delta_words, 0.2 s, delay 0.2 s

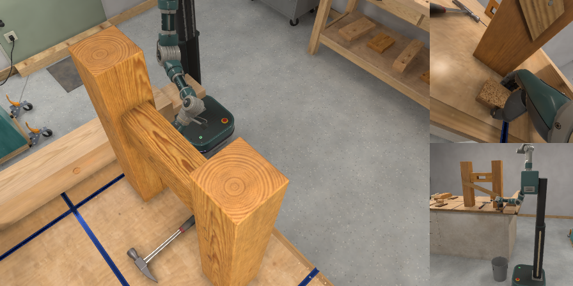R -199 1282 860, -15 98 -13, -74 -20 -64, 58, tips 16 10 124, 21 83 125, 4 83 125, -13 83 122, -28 79 109. Camera 2204, -1 82 57, 100 1 0

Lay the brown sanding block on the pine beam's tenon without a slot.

R right 8 up 35 away 8 tipaway 0 close 15t499520498i500489499m500493499r500498500l500500500
